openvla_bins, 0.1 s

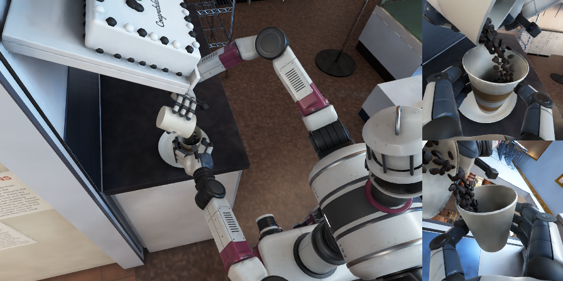R -107 -62 885, -9 72 -69, 53 -55 -65, 67, tips 0 -47 145, 23 39 147, 0 37 146, -23 36 146. L -73 6 992, -30 -65 69, 95 -25 18, 64, tips 0 41 145, 23 -41 146, 0 -40 146, -23 -40 147. Camera 952, 3 -56 -83

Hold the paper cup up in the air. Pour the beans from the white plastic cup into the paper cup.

130 127 128 130 118 133 105 128 128 128 128 128 128 128 128 128 128 128 128 128 128 128 128 128 128 99 128 128 128 128 128 128 128 128 128 128 128 128
